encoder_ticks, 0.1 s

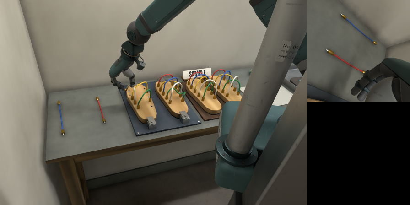R joints -71 41 95 21 -37, 260 551 112, 31 -23 -92, -19 93 -30, 22, tips 15 28 124, 21 65 126, 4 65 125. Torso joints 683. Base. Camera -436 279 612, 77 18 -61, 27 -96 6
1241,2513,3124,2288,1622,22,15,28,124,21,65,126,4,65,125,683,0,0,2048

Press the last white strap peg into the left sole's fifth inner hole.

1240,2543,3068,2354,1521,22,15,28,124,21,65,126,4,65,126,683,0,0,2048
